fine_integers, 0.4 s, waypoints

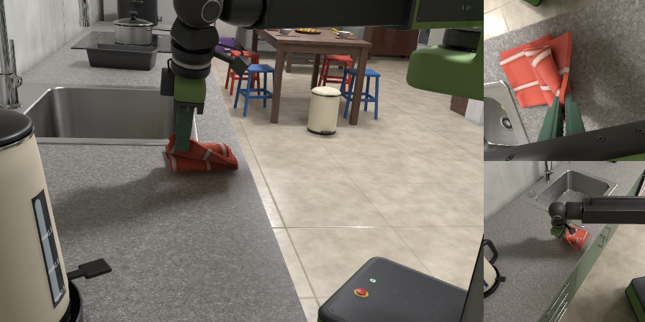R 303 833 973, 26 -16 -95, -68 67 -30, 6. Camera -272 1434 1261, 55 -75 -36, -79 -61 6
30332,83308,97291,-11465,27052,-3754,643

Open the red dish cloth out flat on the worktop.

26878,86819,96190,-11932,28075,-815,543
